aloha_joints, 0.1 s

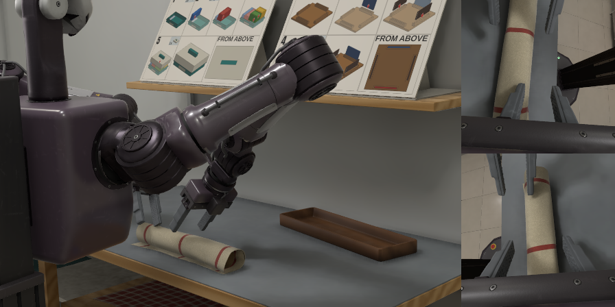R joints -46 134 39 129 -21 20 100, 385 -43 71, -1 62 -79, 96 -21 -17, 70. L joints 116 44 -119 113 -50 44 70, 377 68 71, -36 -47 -80, -93 21 30, 37. Torso joints 611. Base. Camera -883 -1075 521, 80 58 -18, 58 -81 -4
[2.024, 0.767, -2.077, 1.971, -0.878, 0.759, 1.221, 0.34, -0.807, 2.333, 0.678, 2.255, -0.360, 0.355, 1.746, 0.64, 0.611, 0.000, 0.000, 0.000]

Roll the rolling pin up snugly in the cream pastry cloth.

[2.016, 0.760, -2.083, 1.967, -0.880, 0.758, 1.223, 0.34, -0.807, 2.332, 0.678, 2.255, -0.360, 0.356, 1.745, 0.64, 0.610, 0.000, 0.000, 0.000]
